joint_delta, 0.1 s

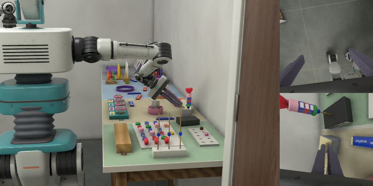R joints 54 85 -83 101 -141 94 40, 298 -687 75, -19 -76 -62, 15 60 -79, 8. L joints 120 42 -95 106 -65 98 -115, 406 172 312, 0 0 -100, 0 -100 0, 128. Torso joints 375. Base. Camera -1341 -281 556, 96 -11 -24, -12 -99 0

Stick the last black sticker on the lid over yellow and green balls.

R500500500500500500500499 B500500500
